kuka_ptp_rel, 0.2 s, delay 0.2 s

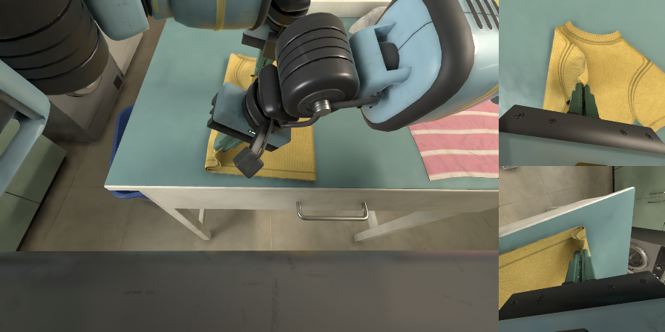R joints 127 26 -88 122 -102 60 -77, 431 48 833, 15 54 -83, 2 84 55, 3. L joints 137 -6 -99 58 88 -93 58, 621 -27 841, 20 22 -95, -6 -97 -24, 3. Torso joints 256. Base. Head 0 62. Camera 224 0 1137, 47 0 -88, 0 -100 0

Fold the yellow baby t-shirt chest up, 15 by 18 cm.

R: GRIP(0.0)
L: PTP_REL {A1 -0.01, A2 -0.07, A3 0.01, A4 -0.07, A5 -0.01, A6 -0.02, A7 0.01}
L: GRIP(0.0)
